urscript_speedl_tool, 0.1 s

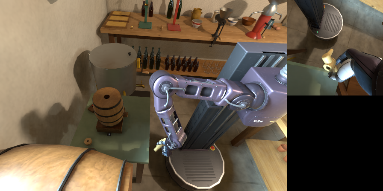R 130 756 308, -63 69 35, 61 72 -32, 11, tips 13 22 104, 13 53 105, 5 38 52, -9 35 47, -18 35 43. Base. Camera 841, 4 74 67, 100 -5 0

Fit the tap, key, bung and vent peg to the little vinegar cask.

speedl(in_tool([0.102, -0.152, 0.199, 0.87, 0.65, 0.27]), a=5)
rq_move(255)
set_thumb([0.000, 0.000, 0.000])
set_index([0.000, 0.000, 0.000])
set_middle([0.000, 0.000, 0.000])
set_ring([0.000, 0.000, 0.000])
set_little([0.000, 0.000, 0.000])
set_base([0.000, 0.000, 0.00])
